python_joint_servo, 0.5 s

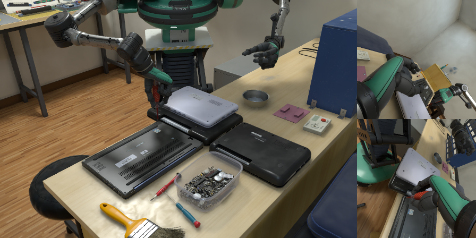R joints 67 48 -68 102 97 -79 -73, 435 -119 90, 12 -8 -99, -49 86 -13, 9, tips 15 33 124, 24 58 126, 6 56 125, -10 43 56, -22 42 51. L joints -66 59 31 138 41 22 95, 363 211 207, 37 -93 -2, -93 -36 -3, 42, tips 15 -18 124, 23 -75 126, 6 -75 125, -10 -40 66, -21 -39 60. Torso joints 228. Base. Camera 1373 -137 584, -85 8 -51, 11 99 -2
right.servo_j([1.176, 0.834, -1.185, 1.781, 1.692, -1.386, -1.280])
right.gripper.move(0.009)
right.move_thumb(0.015, 0.033, 0.124)
right.move_index(0.024, 0.058, 0.126)
right.move_middle(0.006, 0.056, 0.125)
right.move_ring(-0.010, 0.043, 0.056)
right.move_little(-0.022, 0.042, 0.051)
left.servo_j([-1.155, 1.022, 0.546, 2.400, 0.716, 0.387, 1.655])
left.gripper.move(0.042)
left.move_thumb(0.015, -0.018, 0.124)
left.move_index(0.023, -0.075, 0.126)
left.move_middle(0.006, -0.075, 0.125)
left.move_ring(-0.010, -0.040, 0.066)
left.move_little(-0.021, -0.039, 0.060)
torso.move(0.228)
base.move(0.000, 0.000, 0.000)

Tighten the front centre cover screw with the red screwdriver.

right.servo_j([1.157, 0.855, -1.181, 1.805, 1.664, -1.333, -1.191])
right.gripper.move(0.001)
right.move_thumb(0.016, 0.053, 0.117)
right.move_index(0.021, 0.048, 0.122)
right.move_middle(0.006, 0.050, 0.122)
right.move_ring(-0.010, 0.044, 0.056)
right.move_little(-0.021, 0.042, 0.050)
left.servo_j([-1.152, 1.023, 0.544, 2.400, 0.718, 0.385, 1.654])
left.move_thumb(0.015, -0.018, 0.125)
left.move_ring(-0.010, -0.041, 0.066)
